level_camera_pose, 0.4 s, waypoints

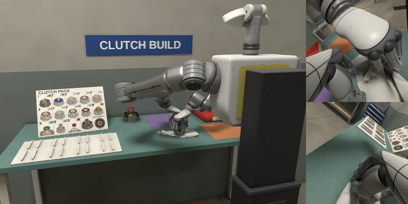R 164 541 1343, 0 100 0, -97 1 -24, 0, tips 18 44 133, 25 60 135, 6 59 135, -11 46 60. L 154 535 1432, 2 100 -5, -100 2 0, 29, tips 13 -19 134, 16 -82 135, 7 -47 81, -11 -43 72. Base. Camera 564, 0 25 97, 100 0 0
R541635586500600500403501476000t500500500i500500500m500500500r500500500 L538634608502600495400502500029t500500500i500500500m500500500r500500500 B500500500

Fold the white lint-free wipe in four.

Rt500506498i500497499m500496498r500499501 L538636608502600495400502497030i500499500
